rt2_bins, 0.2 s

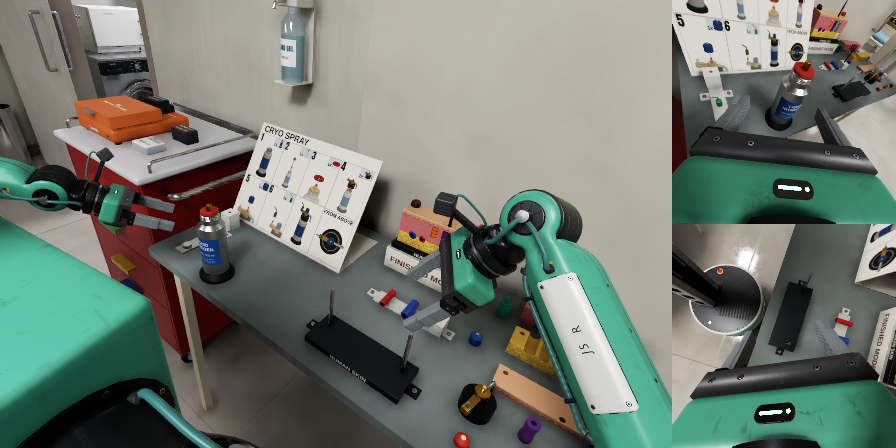R 479 -267 213, -6 57 -82, 95 29 13, 89. L 485 293 162, 66 -62 -41, -63 -76 14, 97. Base. Camera 49 -330 591, 76 37 -53, 47 -88 7

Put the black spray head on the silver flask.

0 130 118 121 117 125 131 52 127 116 112 113 93 110 30 128 128 128
